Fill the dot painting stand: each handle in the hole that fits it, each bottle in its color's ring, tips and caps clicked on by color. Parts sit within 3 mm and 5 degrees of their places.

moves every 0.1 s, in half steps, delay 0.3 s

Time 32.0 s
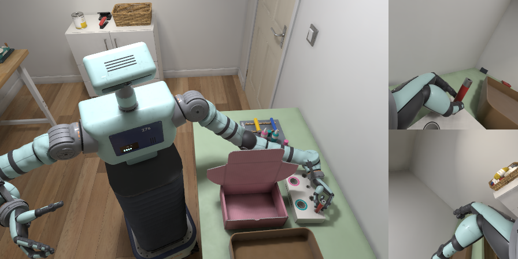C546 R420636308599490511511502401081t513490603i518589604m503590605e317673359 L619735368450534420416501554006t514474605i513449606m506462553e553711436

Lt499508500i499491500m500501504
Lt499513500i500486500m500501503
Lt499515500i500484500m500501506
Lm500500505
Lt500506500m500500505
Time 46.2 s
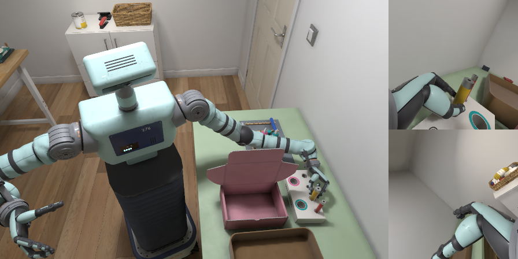C546 R420636308599490511511502401081t513490603i518589604m503590605e317673359 L619735382451539422416502554010t513478605i513449606m506462553e551713445

L498498500t500502500i499498500
Lt500506500i499493499m500500501
Lt500510500i500487499m500500502
Lt499510500i500488499m500501506
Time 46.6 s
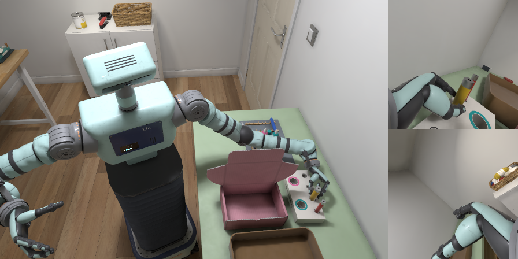C546 R420636308599490511511502401081t513490603i518589604m503590605e317673359 L619735382451539422416502554012t514480605i513448606m506462553e551713445

Lt499505500m500502507
Lt499500500m500501506
Lt500498500m499500504
Lm499500503
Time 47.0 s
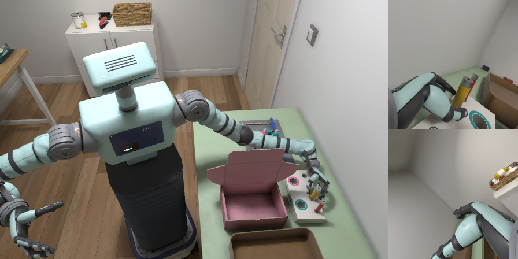C546 R420636308599490511511502401081t513490603i518589604m503590605e317673359 L619735382451539422416502554027t513489605i512435605m506463556e551713445

hold
L500490502m500500501
L501470508
L503450514500500498500
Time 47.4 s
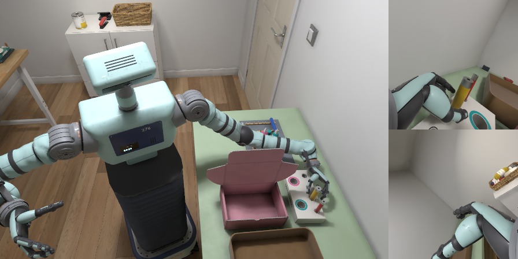C546 R420636308599490511511502401081t513490603i518589604m503590605e317673359 L619735382451539422416502554027t513488605i512434605m505464562e551713445

L500438526504502494500
L493438536511504489500
L483458541517506481500
L477484542520508477500e487502541
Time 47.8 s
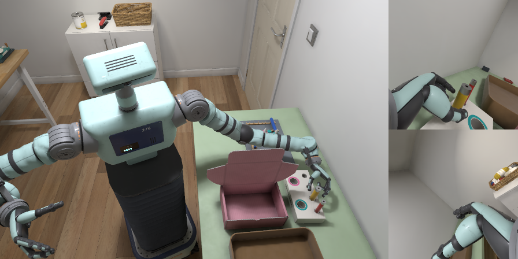C546 R420636308599490511511502401081t513490603i518589604m503590605e317673359 L620728384452540422416503554026t513488605i512434605m505464562e551712450

L477496544522510476500e485502537
L477500542524510476500
L475504540524510476500
L475506542522510476500
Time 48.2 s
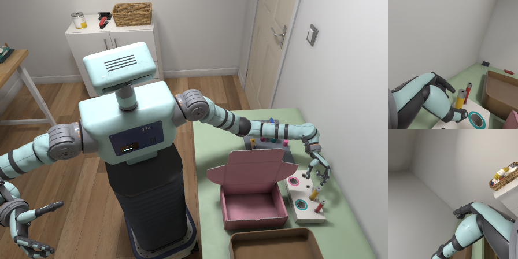C546 R420636308599490511511502401081t513490603i518589604m503590605e317673359 L617722392455555430418506557026t513488605i512434605m505464562e549711458

L475506542522510476500
L475506540524508474500
L475506540524508476500
L475506540524510476500
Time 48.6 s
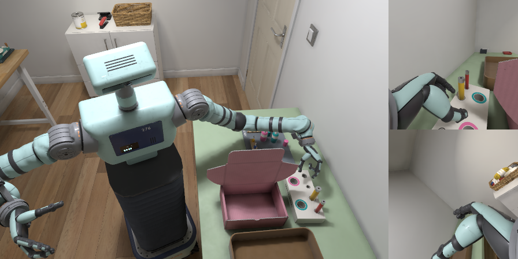C546 R420636308599490511511502401081t513490603i518589604m503590605e317673359 L612724402463575445424510564026t513488605i512434605m505464562e545711467

L475508540524510476500e472506528
L475508540522508476500
L475506540522508476500
L475508540524510476500
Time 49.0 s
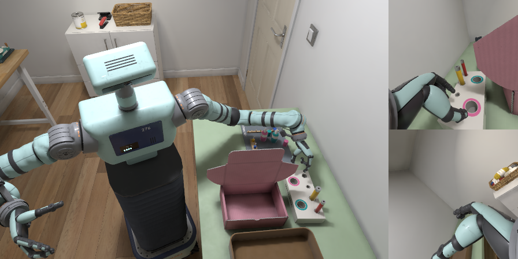C546 R420636308599490511511502401081t513490603i518589604m503590605e317673359 L607727412479591464432512572026t513488605i512434605m505464562e538712477

L475508540524510476500
L475508540524508476500
L475510540524508476500
L475512540524508476500e455514517
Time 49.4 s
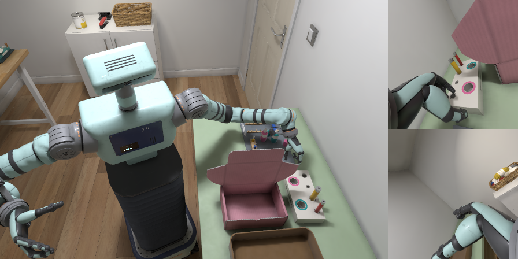C546 R420636308599490511511502401081t513490603i518589604m503590605e317673359 L602729422495598482439511578026t513488605i512434605m505464562e530713483

L475514540524508476500e451516512
L475516542524510476500e447512514
L473516544524510476500e441512514
L471518546522508476500e437514511
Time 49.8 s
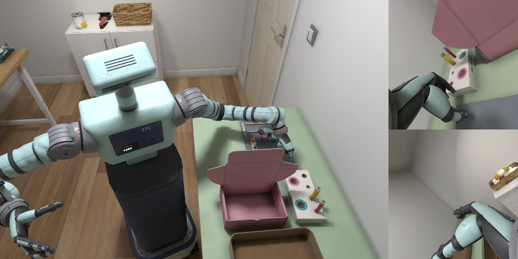C546 R420636308599490511511502401081t513490603i518589604m503590605e317673359 L597732430512599498445508583026t513488605i512434605m505464562e523715487

L475518540519506481500e441512508
L480516533515504487500
L489510519509502493500
hold
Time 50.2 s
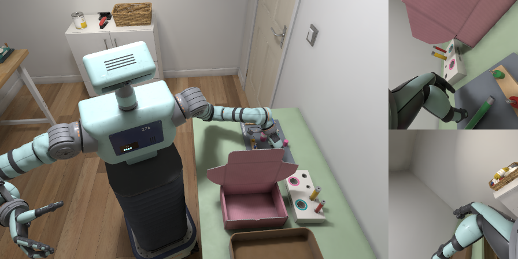C546 R420636308599490511511502401081t513490603i518589604m503590605e317673359 L591737441533593516452502588026t513488605i512434605m505464562e507718490

hold
hold
hold
hold
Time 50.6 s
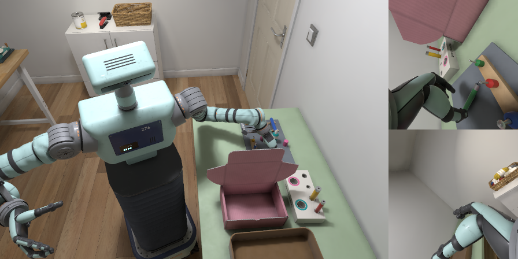C546 R419636308599490511511502401081t513490603i518589604m503590605e317673359 L589738445537591520453500589026t513488605i512434605m505464562e503719490

L502498500
hold
hold
hold
L500512500t500495500i500505500
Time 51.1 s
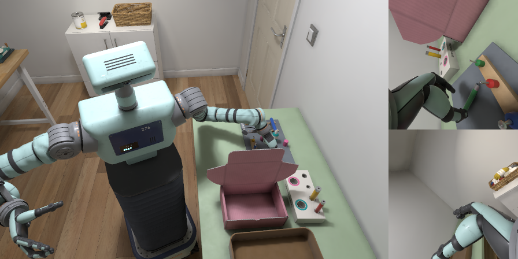C546 R420636308599490511511502401081t513490603i518589604m503590605e317673359 L590739445537591520453499588026t513488605i512434605m505464562e503719490

L500524498
L500528500t500495500i500505500
L500528500t500495500i500505500
L500524502t500495500i500505500
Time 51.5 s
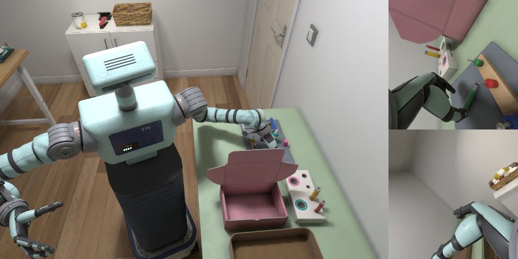C546 R420636308599490511511502401081t513490603i518589604m503590605e317673359 L590741444537591520453500588024t513486605i512436605m505464562e503719489

L500518500t500495500i500505500
L500510500t500495500i500505500
L500504502t500495500i500505500
L500502502t500495500i500505500
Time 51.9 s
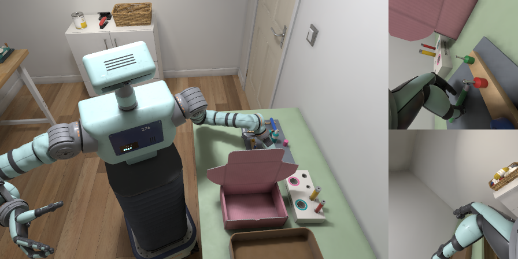C546 R420636308599490511511502401081t513490603i518589604m503590605e317673359 L590747444537591520453500589014t513479605i513442605m505464562e501721487

Lt500494500i500505500
Lt501494500i501505500
Lt501494500i501506500
Lt501494500i501507500
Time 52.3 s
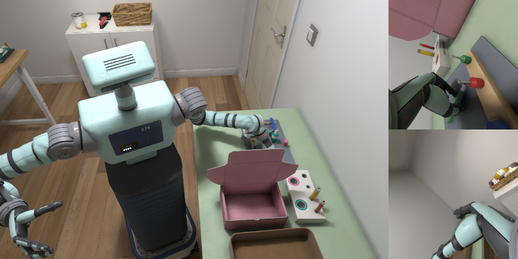C546 R419636308599490511511502401081t513490603i518589604m503590605e317673359 L590748444537591520453500588007t512475605i513446606m505464562e500722487

Lt500494499i501508499
L500496502t500496499i501505499
L502490502t501493497i502509496m500500499
L502478502t501489496i502512496m500500497e506498502
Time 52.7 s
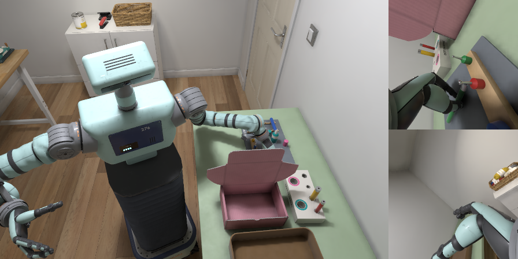C546 R419636308599490511511502401081t513490603i518589604m503590605e317673359 L590748444538591520453500589002t513471605i513449607m505464562e500722486

L500470502t501492497i501507497
L498470500t501493498i501505498m500500497
L500474502m500500497
L500484502
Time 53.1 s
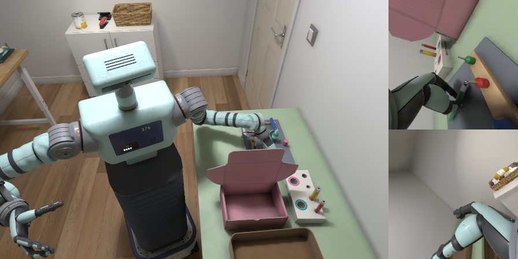C546 R420636308599490511511502401081t513490603i518589604m503590605e317673359 L590744444537591520453500589000t513470605i513451606m505463560e502721487

L500494500m500500498
hold
hold
L511492491492494503500
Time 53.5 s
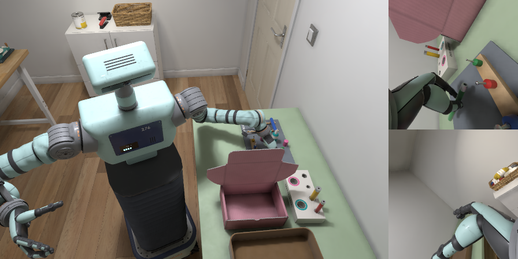C546 R420636308599490511511502401081t513490603i518589604m503590605e317673359 L590741444537591520453500588001t513470605i514450606m505463557e503720489

L520486479483488509500
L522480474479484513500
L520476469475482514500
L520474469473480514500
L520474471473480514500e530508478
